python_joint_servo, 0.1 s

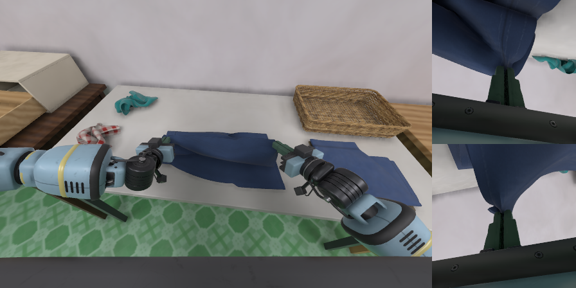R joints 31 44 -21 130 -162 40 -150, 524 -210 140, 87 39 -31, -40 92 4, 3. L joints 108 45 -115 118 -4 -69 108, 584 192 99, 91 -4 -41, 4 100 0, 3. Torso joints 400. Base. Head 0 50. Camera 193 0 540, 64 0 -77, 0 -100 0
right.servo_j([0.540, 0.774, -0.365, 2.263, -2.836, 0.703, -2.620])
right.gripper.move(0.003)
left.servo_j([1.887, 0.777, -2.007, 2.055, -0.067, -1.209, 1.878])
left.gripper.move(0.003)
torso.move(0.400)
base.move(0.000, 0.000, 0.000)
head.move(-0.001, 0.872)

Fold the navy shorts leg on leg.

right.servo_j([0.396, 0.738, -0.293, 2.238, -2.848, 0.490, -2.730])
right.gripper.move(0.000)
left.servo_j([1.824, 0.767, -2.020, 2.037, -0.257, -1.269, 1.947])
left.gripper.move(0.001)
